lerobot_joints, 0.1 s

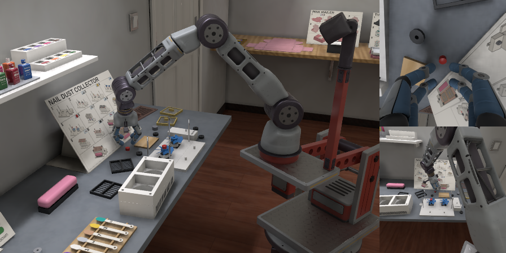R joints 30 38 91 -25 53 12, 807 -380 824, -15 -30 -94, 89 -45 0, 25, tips 18 -21 146, 18 21 146, -18 21 146, -18 -21 147. Torso joints 276. Base. Camera 1489 954 1530, -55 -73 -40, -80 60 0
{"j1.pos": 30.0, "j2.pos": 38.0, "j3.pos": 91.0, "j4.pos": -24.8, "j5.pos": 52.6, "j6.pos": 12.0, "grip.pos": 20, "thumb_x.pos": 18.3, "thumb_y.pos": -20.9, "thumb_z.pos": 146.4, "index_x.pos": 18.4, "index_y.pos": 20.5, "index_z.pos": 146.5, "middle_x.pos": -18.4, "middle_y.pos": 20.6, "middle_z.pos": 146.5, "ring_x.pos": -18.4, "ring_y.pos": -20.7, "ring_z.pos": 146.6, "t1.pos": 275.6, "forward.pos": 0.0, "left.pos": 0.0, "turn_left.pos": 0.0}

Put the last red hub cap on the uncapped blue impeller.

{"j1.pos": 29.9, "j2.pos": 38.5, "j3.pos": 91.1, "j4.pos": -25.6, "j5.pos": 52.2, "j6.pos": 12.8, "grip.pos": 20, "thumb_x.pos": 18.3, "thumb_y.pos": -20.9, "thumb_z.pos": 146.5, "index_x.pos": 18.4, "index_y.pos": 21.4, "index_z.pos": 146.3, "middle_x.pos": -18.4, "middle_y.pos": 21.4, "middle_z.pos": 146.3, "ring_x.pos": -18.4, "ring_y.pos": -20.6, "ring_z.pos": 146.3, "t1.pos": 275.6, "forward.pos": 0.0, "left.pos": 0.0, "turn_left.pos": 0.0}
